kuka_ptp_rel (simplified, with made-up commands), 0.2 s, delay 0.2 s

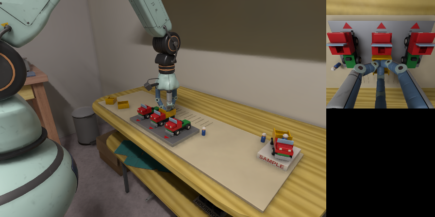R joints 0 29 110 0 33 -61, 454 -4 77, 0 0 -100, 50 87 0, 0, tips 0 -6 147, 6 3 147, -8 5 148. Torso joints 290. Base. Camera -1 -508 384, 59 69 -41, 75 -66 -2

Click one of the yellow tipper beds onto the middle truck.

PTP_REL {A1 -0.03, A2 0.26, A3 -0.11, A4 -0.01, A5 -0.14, A6 0.03}
GRIP(15.8)
SET_thumb({thumb_x 0.0, thumb_y 8.6, thumb_z -4.8})
SET_index({index_x -10.6, index_y -5.5, index_z -8.6})
SET_middle({middle_x 9.6, middle_y -5.6, middle_z -8.5})
